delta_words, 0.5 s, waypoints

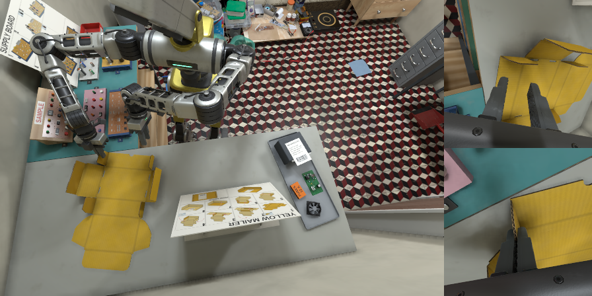R -526 885 260, 2 91 -41, 100 -5 -7, 2. L -299 782 299, -4 88 -47, -8 -47 -88, 28. Base. Camera 935, 3 95 32, 100 -3 0

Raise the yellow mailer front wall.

R right 56 away 31 tipaway 0 close 2 L down 28 away 1 tipaway 0 B500500500
